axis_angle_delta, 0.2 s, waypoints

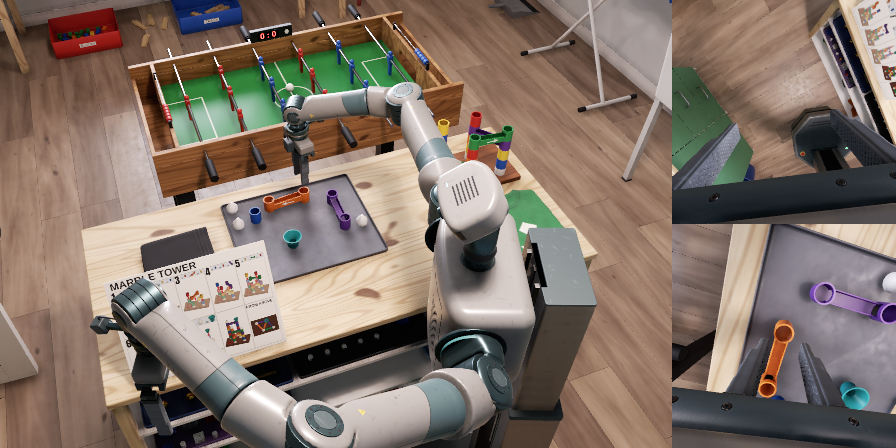R 478 -746 121, 0 0 -100, -49 87 0, 43. L 629 272 500, 0 0 -100, 0 -100 0, 128. Base. Camera 295 916 1610, 3 -70 -72, -100 -3 -2

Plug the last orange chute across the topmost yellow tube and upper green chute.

right position: 4.6 1.8 -2.8; rotation: -0.02 -0.05 -1.00 7.0
left position: -0.1 0.0 0.0; rotation: -0.91 -0.42 -0.01 0.1
base: 0.0 0.0 0.0
